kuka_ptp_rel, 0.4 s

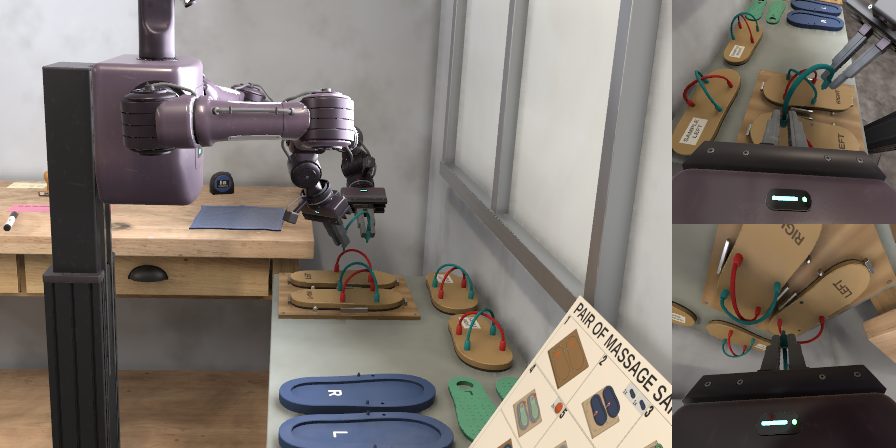R joints 93 7 -105 105 -59 -29 140, 443 122 143, 44 31 -85, -67 74 -8, 11. L joints 69 65 -84 88 -50 38 -146, 514 211 138, 7 -79 -61, -100 -9 1, 11. Torso joints 752. Base. Camera 278 -1625 657, 8 96 -26, 100 -8 4

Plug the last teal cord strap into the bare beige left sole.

R: PTP_REL {A1 -8.37, A2 -6.00, A3 -4.24, A4 -7.50, A5 7.64, A6 -8.70, A7 3.47}
R: GRIP(0.4)
L: PTP_REL {A1 -0.18, A2 -7.15, A3 -6.68, A4 -15.02, A5 -2.04, A6 8.12, A7 -13.23}
L: GRIP(0.0)
SET_torso({t1 -0.8})
